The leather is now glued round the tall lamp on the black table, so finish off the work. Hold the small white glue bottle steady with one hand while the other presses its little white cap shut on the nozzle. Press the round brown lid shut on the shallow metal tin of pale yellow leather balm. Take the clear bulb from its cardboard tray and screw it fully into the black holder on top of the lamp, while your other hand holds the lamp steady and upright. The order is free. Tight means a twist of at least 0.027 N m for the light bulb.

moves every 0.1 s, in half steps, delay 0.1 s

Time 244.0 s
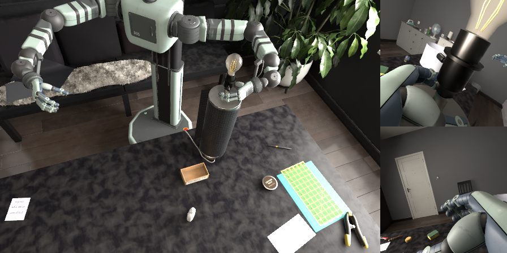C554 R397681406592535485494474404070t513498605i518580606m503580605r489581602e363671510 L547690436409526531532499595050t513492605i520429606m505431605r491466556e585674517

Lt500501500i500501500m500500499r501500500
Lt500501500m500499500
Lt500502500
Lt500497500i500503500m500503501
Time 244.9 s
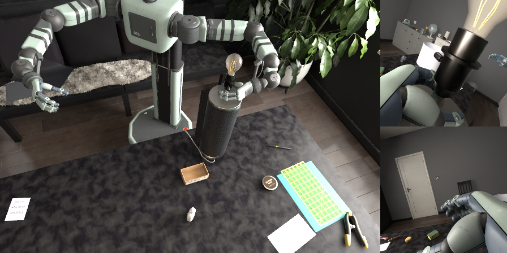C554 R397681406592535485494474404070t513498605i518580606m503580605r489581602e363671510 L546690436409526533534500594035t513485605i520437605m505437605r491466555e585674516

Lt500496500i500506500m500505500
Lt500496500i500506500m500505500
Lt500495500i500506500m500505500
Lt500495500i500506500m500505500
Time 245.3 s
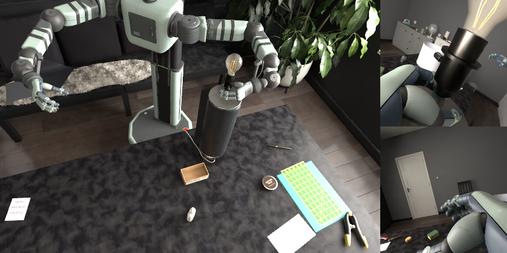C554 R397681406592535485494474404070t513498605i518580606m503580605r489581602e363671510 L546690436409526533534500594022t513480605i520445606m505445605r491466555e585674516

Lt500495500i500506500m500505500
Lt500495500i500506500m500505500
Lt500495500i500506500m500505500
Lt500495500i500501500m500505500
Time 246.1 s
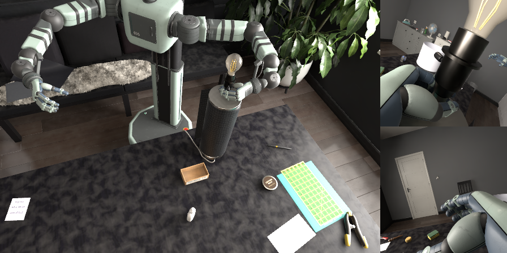C554 R397681406592535485494474404070t513498605i518580606m503580605r489581602e363671510 L546690436409526533534500594002t513469605i520452606m505457606r491466555e585674516

Lt502482492i498511496m499508495r500500499
Lt506463475i495521489m498518487r500500497
Lt510454456i493528483m497524479
Lt509457459i494524485m497522482r500500498
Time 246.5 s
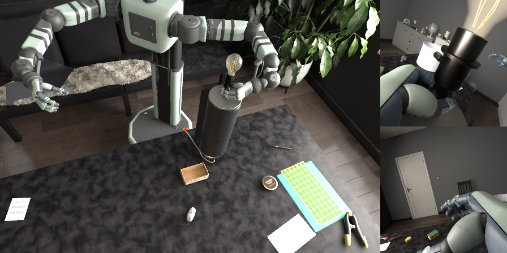C554 R397681406592535485494474404070t513498605i518580606m503580605r489581602e363671510 L546690437409525533534500594000t514461602i520457604m505462602r491466553e585674516

L501496503t509460462m498518486r500500498
L501494503t508460464m498517488r500499498
L501492503498502499500
L501486503t508460463m498516488r500499498
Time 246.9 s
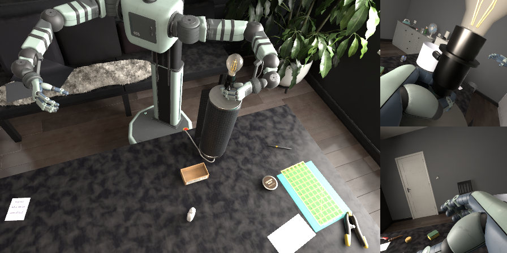C554 R397681406592535485494474404070t513498605i518580606m503580605r489581602e363671510 L546690437409525533534500594000t514461602i519457603m504464601r491464551e585674516

L501480503
L500474504
L498468508496500498500t509460462m498517486r500500499
L500470513496498498500
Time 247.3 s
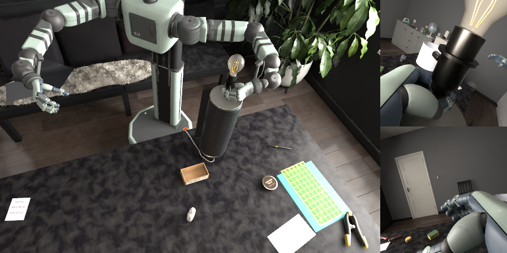C554 R398682406592535485494474404070t513498605i518580606m503580605r489581602e363671510 L547688436409525533534499594000t513460601i519457603m504464601r491462550e585673516

L505466516
L513472518497496496500
L519480521496494495500
L523488525497492496500
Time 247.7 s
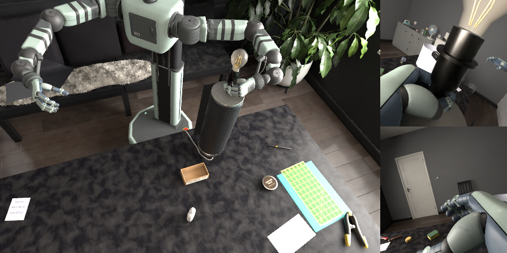C554 R397681406592535485494474404070t513498605i518580606m503580605r489581602e362671510 L549684438408525531532499595000t513460601i519458603m504465600r491462549e585672520

L528488528497492496500
L531490532497490496500
R496498507 L533492533497490496500
L530492533497490496500
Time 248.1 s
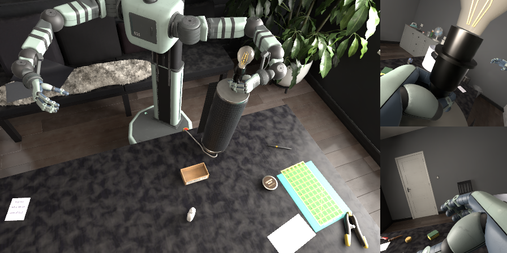C554 R397681406592535485494474404070t513498605i518580606m503580605r489581602e363671510 L555684443407525525526500597000t513460601i519458603m504466599r491462549e585672526

L529492531496490498500
L528492528496492498500
L525492526497492496500
L519494523497494496500
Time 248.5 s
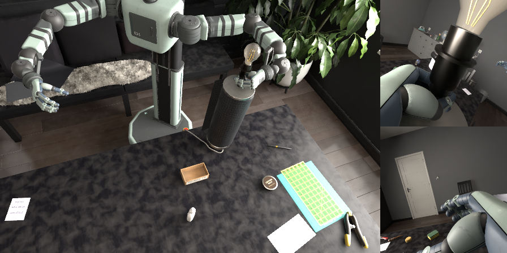C554 R397681406592535485494474404070t513498605i518580606m503580605r489581602e363671510 L562685448405525519519500598000t513460601i519458603m504466599r491462549e584671532

L513494518497496496500
L509494514497496496500
L503494511
L501494507
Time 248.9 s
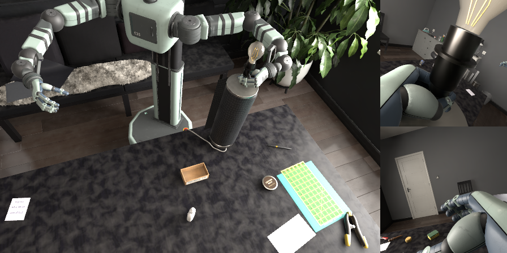C554 R397681406592535485494474404070t513498605i518580606m503580605r489581602e363671510 L565686450405526515516500599000t513460601i519458603m504466599r491462549e583671534

hold
hold
hold
hold
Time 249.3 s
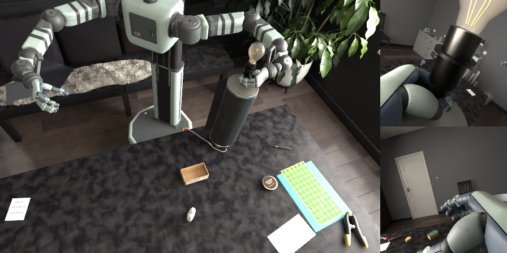C554 R397682406592535485494474404070t513498605i518580606m503580605r489581602e363671510 L565686450405526515516500599000t513460601i519458603m504466599r491462549e583671534

hold
L498488508
L497486510
hold
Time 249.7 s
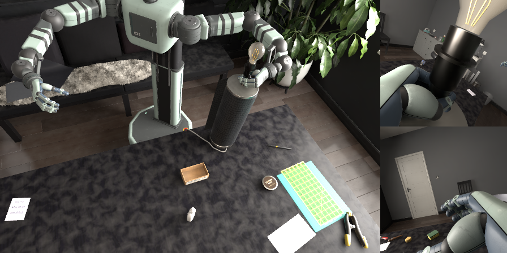C554 R397682406592535485494474404070t513498605i518580606m503580605r489581602e363671510 L565686450405526515516500599000t513460601i519458603m504466599r491462549e583671534

L496488507
hold
hold
L499492506
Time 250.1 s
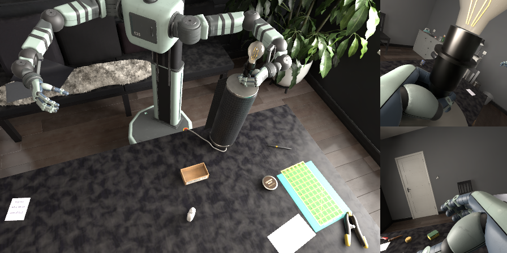C554 R397681406592535485494474404070t513498605i518580606m503580605r489581602e363671510 L564686451405526516516500599000t513460601i519458603m504466599r491462549e583671535

L499496506
L497500505
L495500506
L492500507
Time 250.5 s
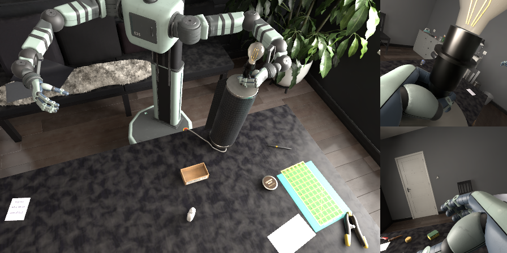C554 R397681406592535485494474404070t513498605i518580606m503580605r489581602e363671510 L564687451405526515516500599000t513460601i519458603m504466599r491462549e583671535

L487498507
L482496509
L479494510
L482496509
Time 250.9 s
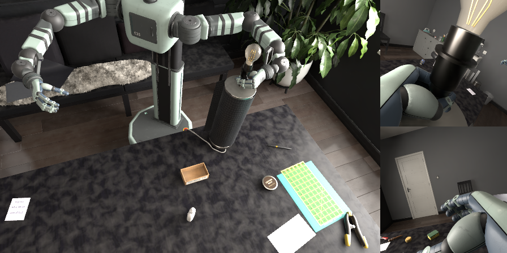C554 R397681406592535485494474404070t513498605i518580606m503580605r489581602e363671510 L562689451405526515516500599000t513460601i519458603m504466599r491462549e583673536

L487496507
L492496507
L495494506
hold
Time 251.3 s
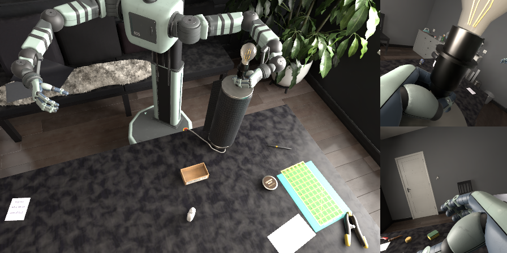C554 R397682406592535485494474404070t513498605i518580606m503580605r489581602e363671510 L559690452405527515516501599000t513460601i519458603m504466599r491462549e583674538

hold
hold
L500498504
L498500504
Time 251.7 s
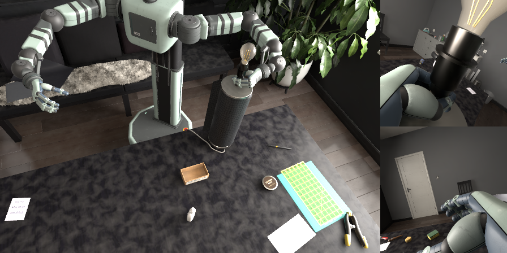C554 R397682406592535485494474404070t513498605i518580606m503580605r489581602e363671510 L559690452405527515516500599000t513460601i519458603m504466599r491462549e583674538

L498502504
L501504503
hold
hold
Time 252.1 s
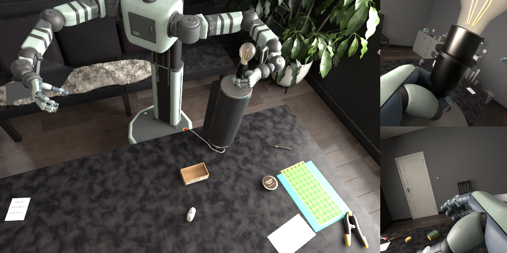C554 R397681406593535485494474404070t513498605i518580606m503580605r489581602e363671510 L558690452405528515516501599000t514460601i519458603m504466599r491462549e583674537

Lt509461464i494523485m498515488r500501499
hold
L504492502499500497500
hold
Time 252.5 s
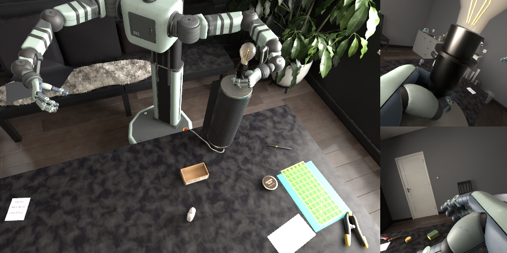C554 R397682406593535485494474404070t513498605i518580606m503580605r489581602e363671510 L559690452405528515516501599000t514459601i519458603m504466599r491462548e583673537

hold
hold
hold
hold
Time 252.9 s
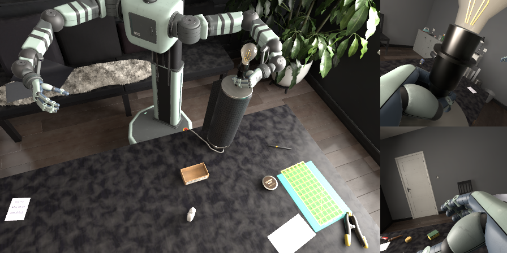C554 R397682406592535485494474404070t513498605i518580606m503580605r489581602e363671510 L559690452405529516516501599000t514459601i519458603m504466599r491462548e583673537

hold
L500490504t508462463i494522485
Li495522486
L500490504497500496500t507463463i495521486
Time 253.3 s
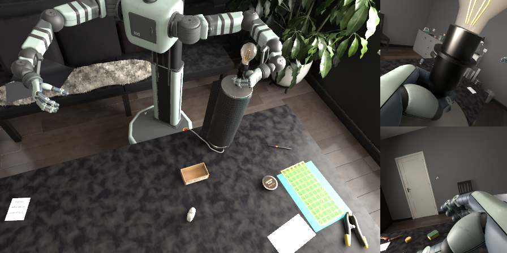C554 R397682406592535485494474404070t513498605i518580606m503580605r489581602e363671510 L559689452405528516516500599000t513459600i519458603m504466599r491462548e583673537

Lt507464464i496520487m498515489
hold
Lt507465464i497519487
Lm497513490
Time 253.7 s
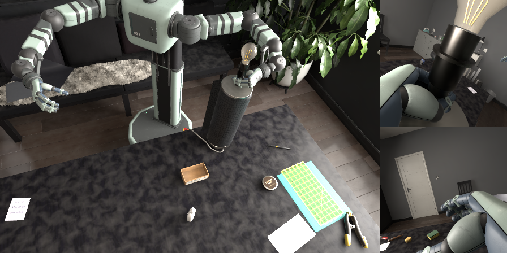C554 R397681406592535485494474404070t513498605i518580606m503580605r489581602e363671510 L559689452406529515516501599000t513460600i518458603m504467598r491462548e583673537

L500490504t506466465i498518488m497513491
Lt506467465
Lt506467465i499517489
Lt505467465
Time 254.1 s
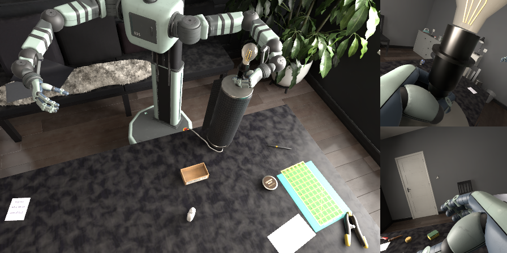C554 R397681406592535485494474404070t513498605i518580606m503580605r489581602e363671510 L559689452406529515516501599000t513460598i518458602m504468597r491463548e583673537

L496498507500500500500t504472472i501514492m497510494
L496504507503500504500t499490489i503503500m497503499
L497512505504498505500t497506497i504494503m499499501r500500501
L501514503504498505500t497506498i504493503
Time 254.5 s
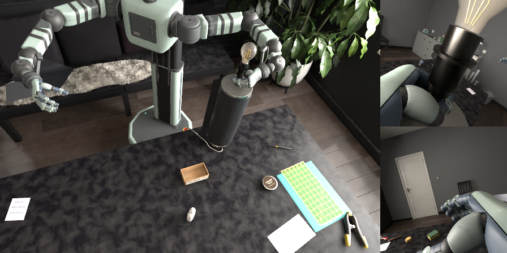C554 R397681407593535485494474404070t513498605i518580606m503580605r489581602e363671510 L558690452405527515516502599000t514463596i519457604m503469597r491463547e583674538

Lt496505499i502494502m499496502
Li501496501
Lt496507502i500496501m498491504r500501501
L503502504t496512504i500493501m499485505r500501502
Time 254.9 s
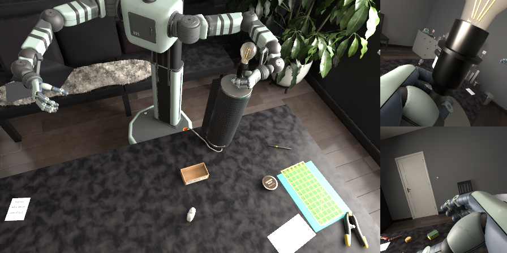C554 R397682406592535485494474404070t513498605i518580606m503580605r489581602e363671510 L559691452405526515516501599000t512468595i521449606m503463600r491463548e583675537

Lt497516504i500490500m501476504r500501504
Lt500517504i500488500m504473502r500501504
Lt501516504i500487500m506474499r501501504
Lt501514503i500488500m505481498r501502503
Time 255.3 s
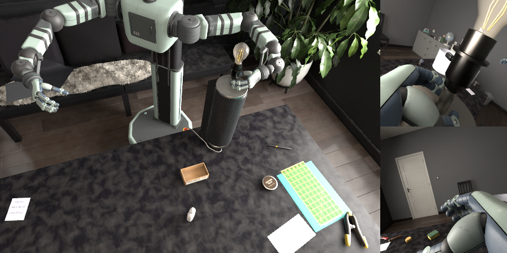C554 R397681406593535485494474404070t513498605i518580606m503580605r489581602e363671510 L559691452405526515516501599036t510485600i521438606m505436605r491464552e583675537

Lt501512502i500489499m500492500
Lt501510501i500489499m497497501r500501501
Lt501510501i500489500m497497502r500500501
Lt501510501i500490500m499494502
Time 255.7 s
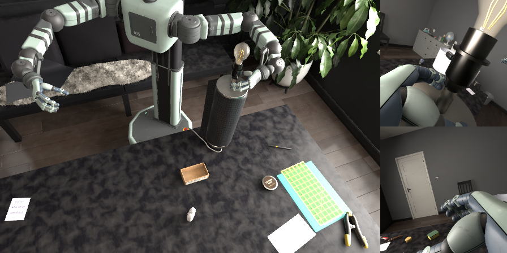C554 R397681406593535485494474404070t513498605i518580606m503580605r489581602e363671510 L559691452405526515516500599068t511501603i521421606m505421605r492466555e583675537

Lt501506501m500495501
Lt501501500i499499499m500497500
hold
Lt500498500
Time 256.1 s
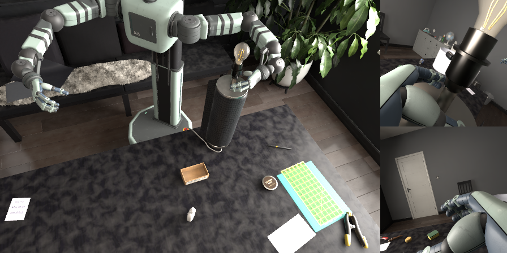C554 R397681406592535485494474404070t513498605i518580606m503580605r489581602e363671510 L559691452405526515516500599077t512506604i520416606m505416606r492466555e583675537

L499498502
hold
L498498499
hold
L500498500
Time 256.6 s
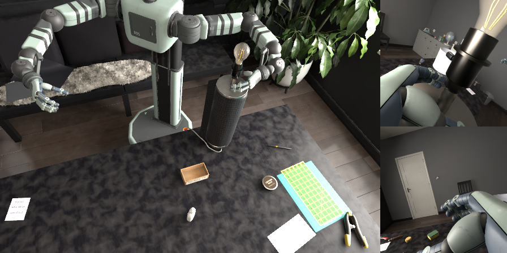C554 R397681406592535485494474404070t513498605i518580606m503580605r489581602e363671510 L559691451405526515516500599077t512505604i520416605m505416606r492466555e583675537

L503498499
L503498499
L504498502
L505496503
